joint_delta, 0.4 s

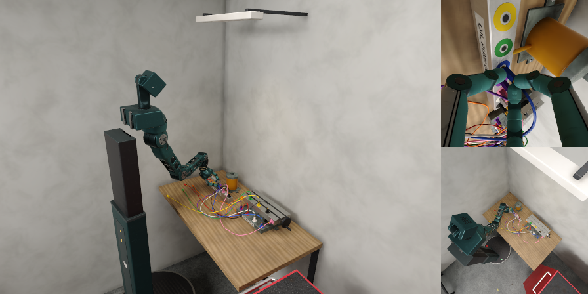R joints -19 25 76 -4 -98 56, 585 77 926, 56 -43 -71, 56 -43 70, 9, tips 0 -22 153, 7 4 148, -7 4 148. Torso joints 784. Base. Camera -559 -1320 1940, 59 71 -37, 77 -64 2

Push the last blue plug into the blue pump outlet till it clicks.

R501504460502533501508i480488483m520488483
